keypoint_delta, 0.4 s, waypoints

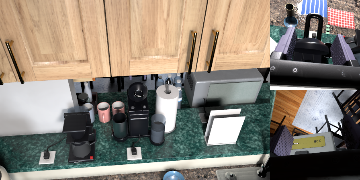R -319 892 1796, 0 100 0, -71 0 70, 94. L 1 875 1118, 7 44 -89, -100 0 -8, 68. Base. Camera 1294, -1 66 75, 100 2 0

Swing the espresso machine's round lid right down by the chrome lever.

R500500500 L506486416497553537497553536 B500500500
